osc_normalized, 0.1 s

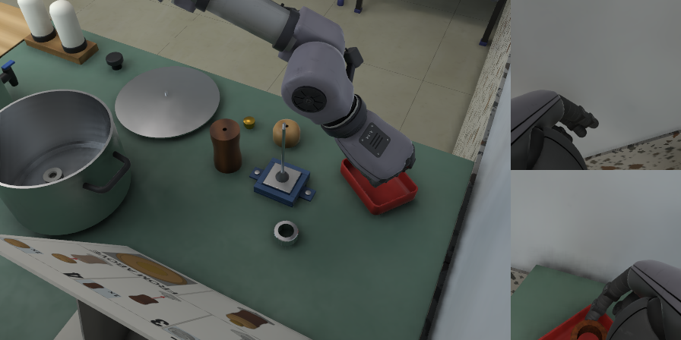R 530 -304 62, 12 34 -93, 89 -46 -6, 20, tips 15 21 124, 22 67 125, 5 45 63, -12 43 56, -28 41 51. L 637 -18 204, 0 0 -100, -100 0 0, 96, tips 15 12 123, 26 -105 124, 5 -106 125, -16 -106 122, -40 -102 103. Base. Camera 411 -810 644, -11 62 -78, 99 15 -2

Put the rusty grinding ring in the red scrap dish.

[0.000, 0.000, 0.000, 0.000, 0.000, 0.000, 0.91, 0.000, 0.000, 0.000, 0.000, 0.000, 0.000, 0.000, 0.000, 0.000, 0.000, 0.000, 0.000, 0.000, 0.000, 0.000, 0.000, 0.000, 0.000, 0.000, 0.000, 0.000, -1.00, 0.000, 0.000, 0.000, 0.000, 0.000, 0.000, 0.000, 0.000, 0.000, 0.000, 0.000, 0.000, 0.000, 0.000, 0.000, 0.000, 0.000, 0.000]
